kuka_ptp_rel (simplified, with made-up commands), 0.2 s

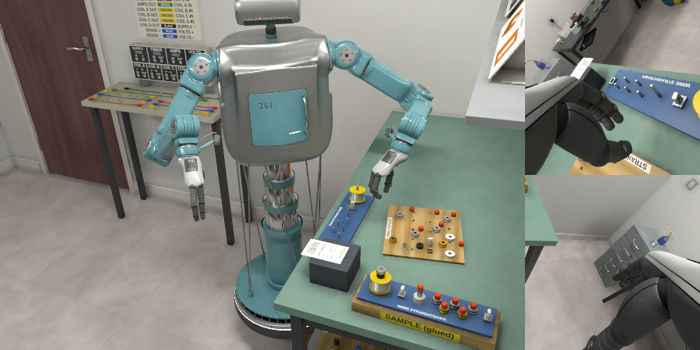R joints 31 35 -13 118 30 -96 26, 492 -283 1021, 0 0 -100, 100 0 0, 96, tips 15 -12 123, 21 106 124, 4 106 125. L joints 16 56 -19 112 76 -66 -31, 405 275 931, -1 0 -100, -53 85 0, 25, tips 15 -27 124, 24 -67 125, 7 -68 125. Torso joints 370. Base. Camera 1696 -190 1778, -87 6 -49, 12 99 -7

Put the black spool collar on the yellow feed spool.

R: PTP_REL {A1 0.01, A2 0.00, A3 0.00, A4 -0.09, A5 0.01, A6 0.05, A7 -0.04}
L: PTP_REL {A1 1.96, A2 -2.24, A3 -0.39, A4 -3.25, A5 -5.31, A6 1.21, A7 6.78}
L: GRIP(23.2)
